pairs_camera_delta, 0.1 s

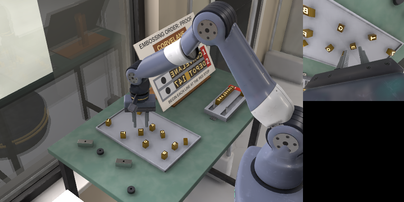R -40 84 1257, 1 80 60, -100 3 -3, 32. Base. Camera 874, -2 -80 -60

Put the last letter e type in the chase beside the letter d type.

position x=+0 y=+6 z=+4 rotation rx=+0.0 ry=+0.2 rz=+0.1 | base forward=+0 left=+0 turn_left=+0.0
